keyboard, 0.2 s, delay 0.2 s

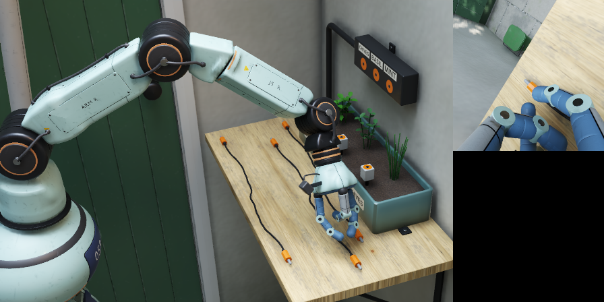R 174 910 1070, 17 82 -55, -27 57 77, 22, tips 0 29 102, 12 7 147, -12 7 147. Camera 985, -5 54 84, 100 8 0

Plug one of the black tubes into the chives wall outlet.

> d6 f24 w1 e4 x1
